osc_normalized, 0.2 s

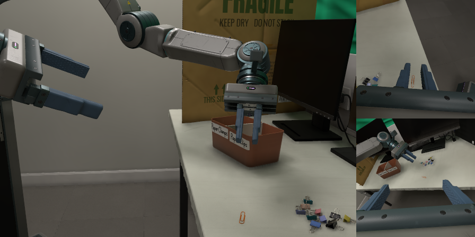R 656 -134 315, 31 86 -41, 83 -45 -33, 110. L 755 180 183, 32 -66 -68, -90 -44 0, 21. Camera 1083 -436 405, -62 74 -26, 77 64 0

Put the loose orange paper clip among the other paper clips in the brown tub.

[-0.002, 0.001, -0.046, 0.000, 0.000, 0.000, -1.00, 0.000, -0.001, -0.042, 0.000, 0.000, 0.000, 0.61]
